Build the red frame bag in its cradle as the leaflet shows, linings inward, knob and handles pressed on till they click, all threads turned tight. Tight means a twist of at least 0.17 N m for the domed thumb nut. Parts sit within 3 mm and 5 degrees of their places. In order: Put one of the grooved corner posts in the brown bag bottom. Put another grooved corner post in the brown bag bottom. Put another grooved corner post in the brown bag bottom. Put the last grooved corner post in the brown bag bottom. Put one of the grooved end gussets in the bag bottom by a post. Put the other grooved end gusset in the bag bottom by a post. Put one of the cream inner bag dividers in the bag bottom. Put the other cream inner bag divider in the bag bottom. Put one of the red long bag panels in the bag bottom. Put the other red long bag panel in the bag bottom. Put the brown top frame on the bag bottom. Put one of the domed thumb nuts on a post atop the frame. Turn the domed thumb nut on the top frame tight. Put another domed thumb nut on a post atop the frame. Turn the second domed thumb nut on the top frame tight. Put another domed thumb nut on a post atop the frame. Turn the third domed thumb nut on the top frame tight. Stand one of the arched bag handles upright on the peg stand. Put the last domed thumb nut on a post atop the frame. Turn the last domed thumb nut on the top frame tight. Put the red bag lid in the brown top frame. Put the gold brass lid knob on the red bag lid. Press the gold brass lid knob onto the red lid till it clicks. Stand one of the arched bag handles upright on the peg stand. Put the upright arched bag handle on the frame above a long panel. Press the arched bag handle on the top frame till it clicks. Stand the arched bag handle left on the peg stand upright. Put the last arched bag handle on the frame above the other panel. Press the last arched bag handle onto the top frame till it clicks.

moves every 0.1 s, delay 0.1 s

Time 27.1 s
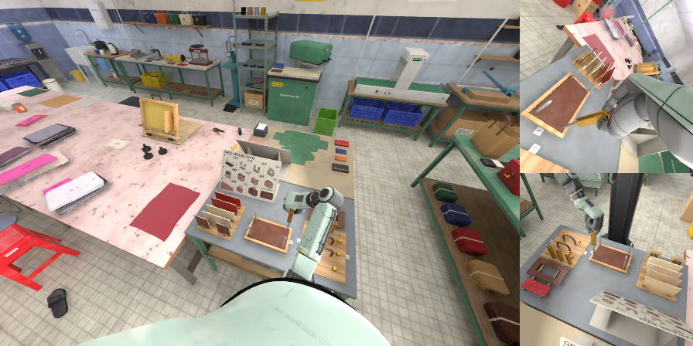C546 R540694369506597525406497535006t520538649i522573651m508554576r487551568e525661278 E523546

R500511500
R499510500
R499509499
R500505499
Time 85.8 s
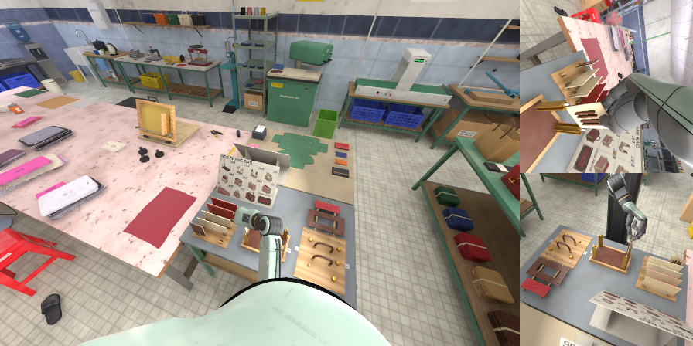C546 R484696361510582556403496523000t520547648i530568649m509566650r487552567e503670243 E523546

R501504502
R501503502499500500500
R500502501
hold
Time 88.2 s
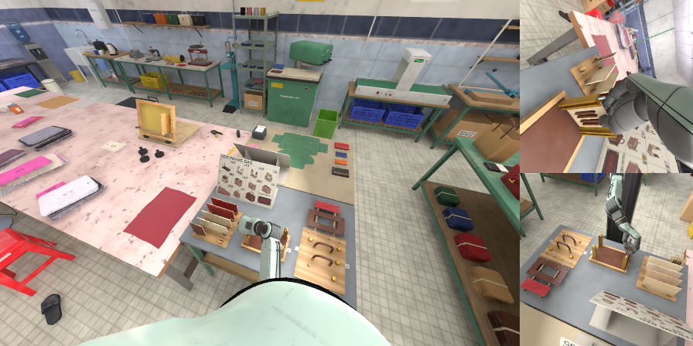C546 R484722363507587549403495523003t520545648i531568649m509566650r487552567e504670247 E523546

R500500500t500499500i500501500m500502500
R500499500i500502500
Rt500496500i500505500m500505500
Ri500504500m500504500
Rt500496500m500505500r500498504
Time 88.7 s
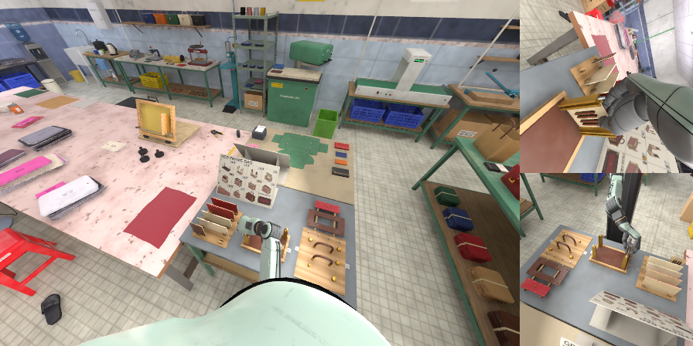C546 R484722363508587549403495523010t519542648i531573649m509571650r487552567e504670246 E523546

Rt500497500r500499506
R500498500t500497501m500502500r500499506
R500490500t500494501i500504501m500505500r500499507
R500480500
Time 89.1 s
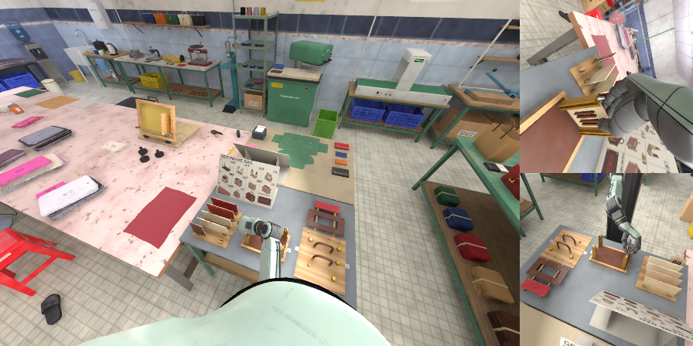C546 R484720363507587549403495523017t519538649i531574650m509574650r487550574e504670246 E523546

R497473500500502500500r500498505
R492472501500505500500
R483479501498510501500r500499502
R473487502497516502500
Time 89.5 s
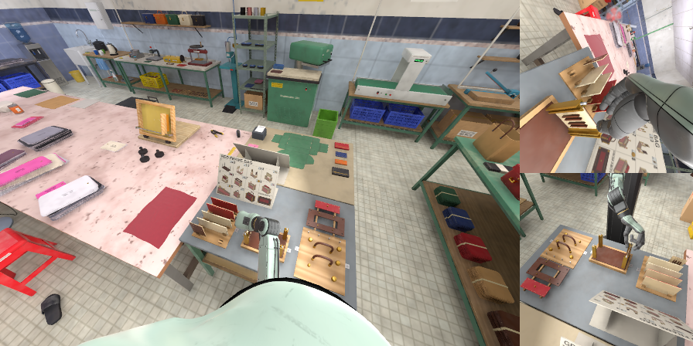C546 R481709363511587548405495531023t519535649i531577650m509578650r487548579e503670246 E523546

R469492503498518502500
R468495503498518502500
R469498502498518502500
R469499502499518502500
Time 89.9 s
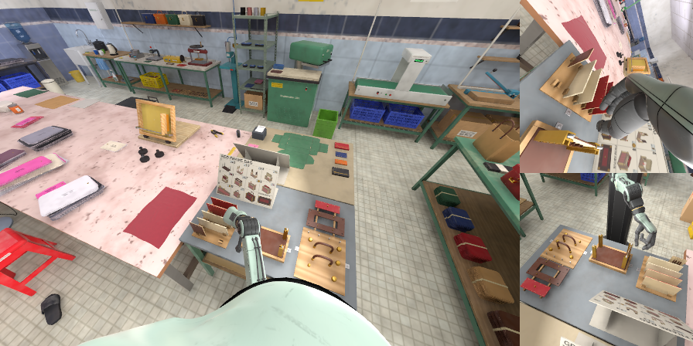C546 R468707364521589539418495557024t519535649i531577650m509578650r487548580e503670246 E523546

R470500502499518502500
R470500503499518503500
R469501503499519503500
R468501503499519503500
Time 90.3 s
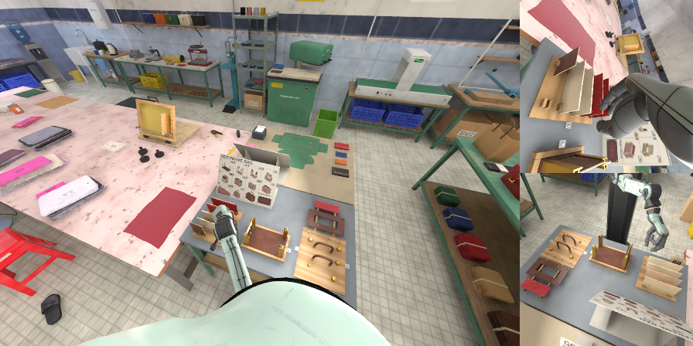C546 R454708365529591530438494578024t519535649i531577650m509578650r487548580e499670251 E523546

R467501503499520504500
R465501503499522504500
R462501504499523504500
R460500504499524504500
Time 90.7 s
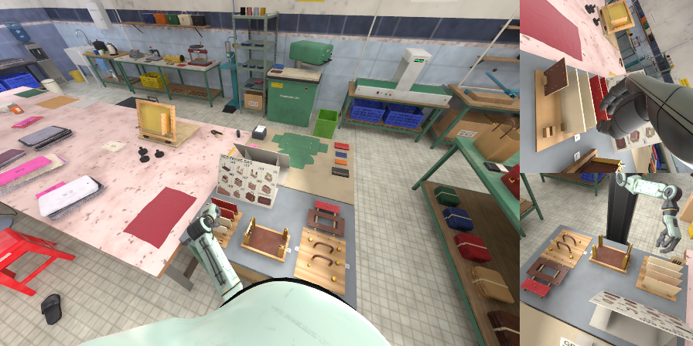C546 R439708366532593519467492594024t519535649i531577650m509578650r487548580e488667262 E523546

R459500504500525504500
R459501504500526504500
R461501503500524504500
R467503503501520504500
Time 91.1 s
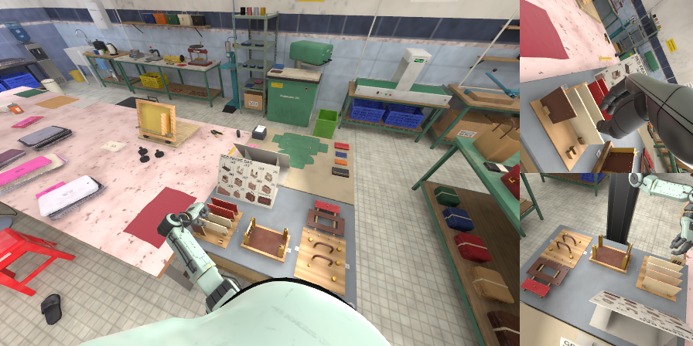C546 R421709368531595506506491599024t519535649i531577650m509578650r487548580e469659274 E523546

R472505502501517503500
R475507502501516503500
R481513502501512502500
R489521501500507501500
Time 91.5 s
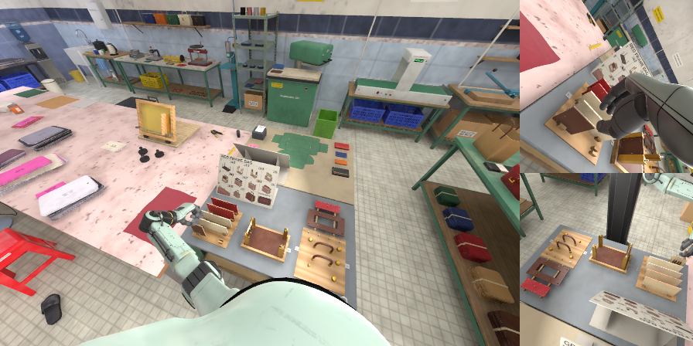C546 R410713369529596501530490595024t519535649i531577650m509578650r487548580e454648283 E523546

R495520499500503501500
R499513499
R500506500
R500502500
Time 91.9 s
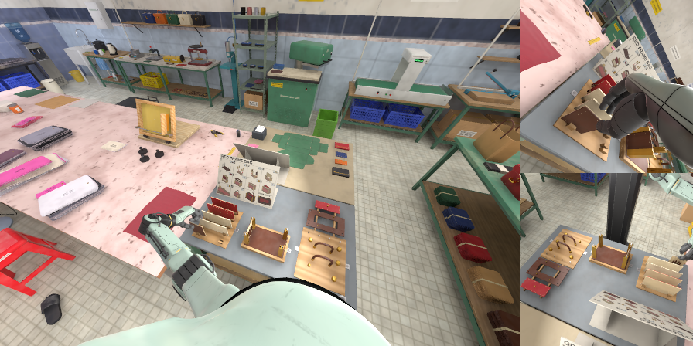C546 R409719368528596500532490594024t519535649i531577650m509578650r487548580e451645285 E523546

hold
hold
hold
hold
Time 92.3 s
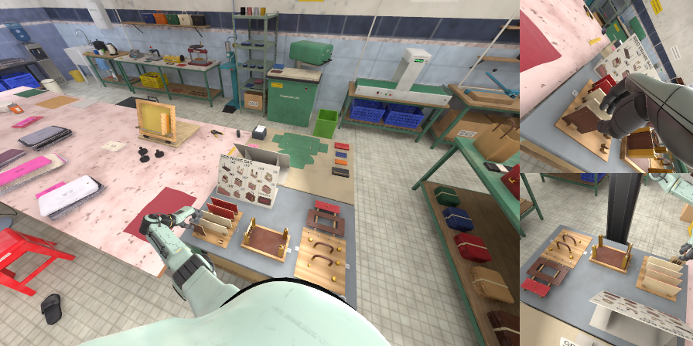C546 R409720368528596500532490594024t519535649i531577650m509578650r487548580e451645285 E523546

hold
R500508501t500505500i500495500m499496500
R500516502t500506500i500494500m499495500
R500516502t500506500i500494500m500495500
R499512501t500506500i500493500m500495500
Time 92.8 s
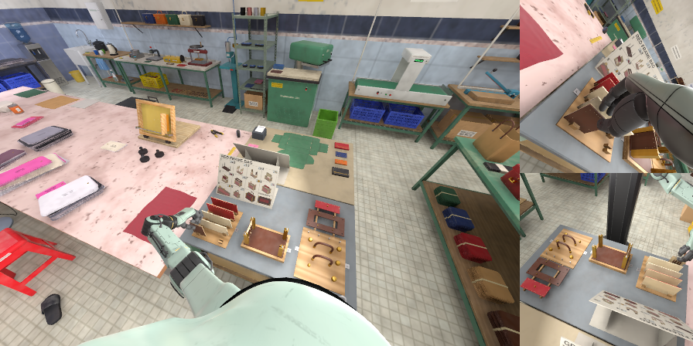C546 R409725369528596500532490594014t519540649i531572650m508573650r487548580e449642287 E523546

Rt500506500i500494500m500495500
R500501499t500506500i500493500m500495500
Rt500506500i500494500m500495500
Rt500501499i500498499m500495500
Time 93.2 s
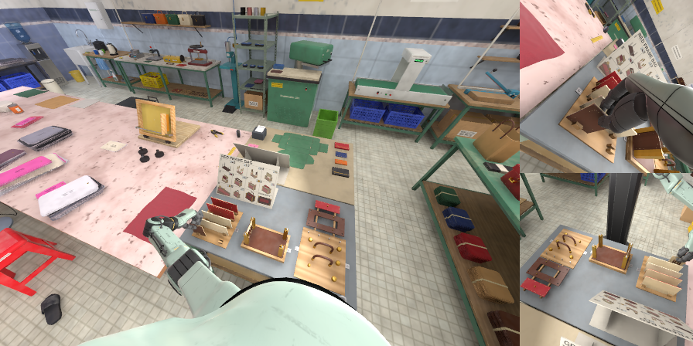C546 R409726369528596500532490594003t519545650i531566651m508568650r487548580e448641287 E523546

Rm500495500
Rt500508498i499494498m500498499
R500499501t501515496i499492498m500497498r500500497
R500492500t502520494i498489497m499495496r500500496
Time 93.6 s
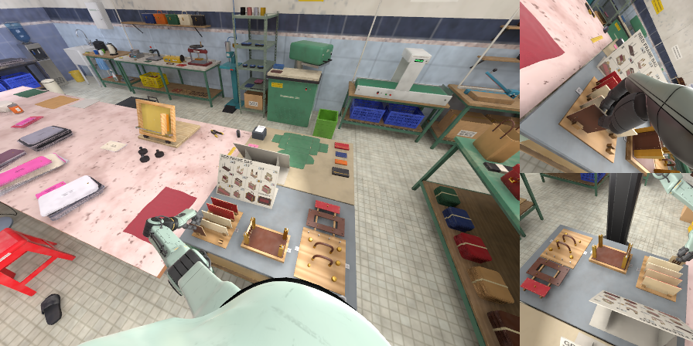C546 R409726369528596500532490594001t519545649i531564651m508566650r487548579e449642287 E523546

R500484500t502520494m499493496
R500480500r500500496
R502479499
R508479499500497500500t502518493i497489496r500500497
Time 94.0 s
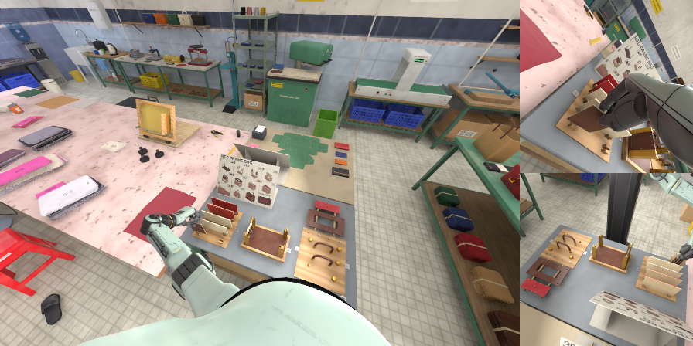C546 R409718369528596500532490594000t519547650i532564651m508567650r487548574e452645285 E523546

R514480498500495500500r500501497
R517480497500494500500
R520481496500493500500r500501497
R525482495500492500500
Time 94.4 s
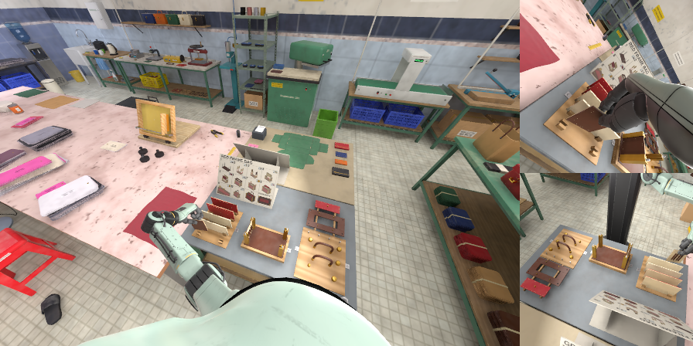C546 R416709368527596503523490597000t519546649i532563651m508567650r487549571e462654278 E523546

R528482495500491500500t503518494r500501497
R530482495500489500500
R534482495501488500500
R537481494500487500500m500492496r500502499
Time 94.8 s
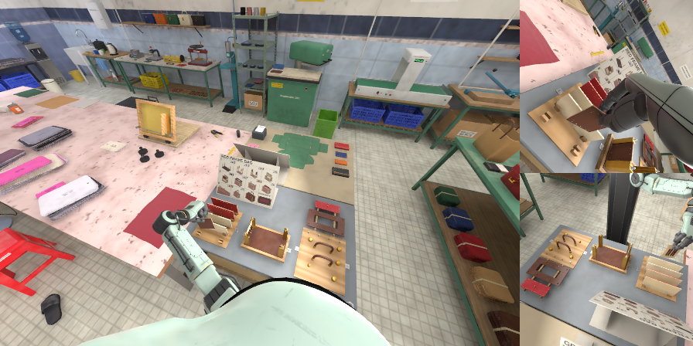C546 R429701365525596508507490599000t519546649i532563651m508567650r487550568e476663270 E523546

R541480493500485500500
R546478492500484501500
R550478491500483501500
R552479491500482500500
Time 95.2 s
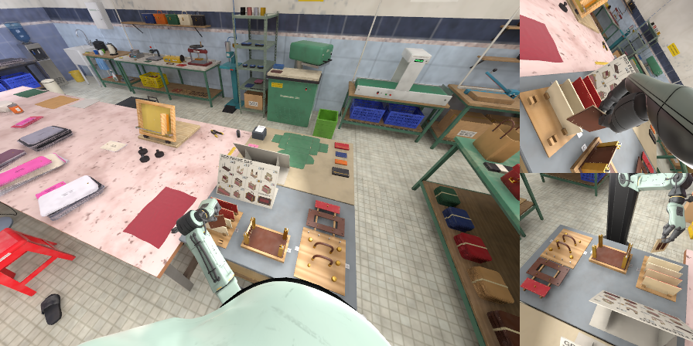C546 R449692362521597514483490598000t519546649i532563651m509566650r487552567e492668258 E523546

R551481492499482500500
R547484493499484500500
R544487493500485500500
R542490493500485500500
